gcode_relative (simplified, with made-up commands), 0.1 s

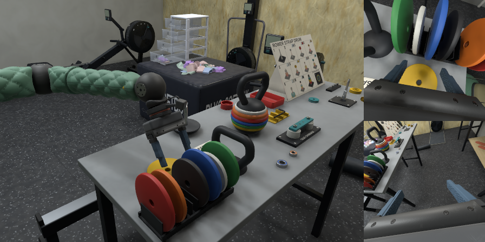R 469 -738 214, 81 20 -56, 23 -97 -1, 110. L 726 -150 82, -1 -55 -83, -100 1 1, 84. Camera 301 -636 525, 60 66 -45, 74 -67 1

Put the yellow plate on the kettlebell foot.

T2 G91 G1 X-0.1 Y-0.2 Z-1.0
